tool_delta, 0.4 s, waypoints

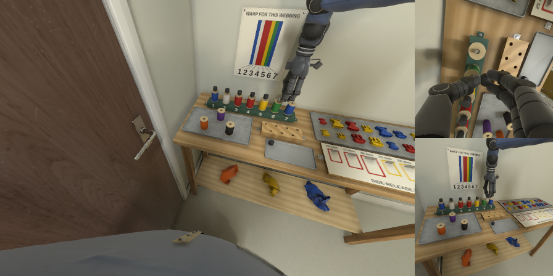R 374 391 602, -1 100 -7, -13 -7 -99, 10, tips 0 -17 175, 15 15 177, -15 16 177. Base. Camera 541, 0 76 65, 100 0 0

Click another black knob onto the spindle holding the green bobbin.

R489466491500500520490t500517492i500485494m500486494 B500500500
